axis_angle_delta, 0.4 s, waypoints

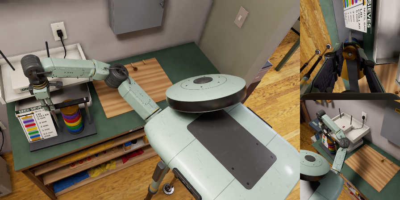R 650 371 1084, 0 0 -100, 91 -41 0, 28. Base. Camera -50 462 1975, 40 -44 -80, -64 -76 11

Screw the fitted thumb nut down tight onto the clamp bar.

position: 0.1 0.0 0.0; rotation: 0.00 0.00 -1.00 44.1; gripper: 1.8
base: 0.0 0.0 0.0
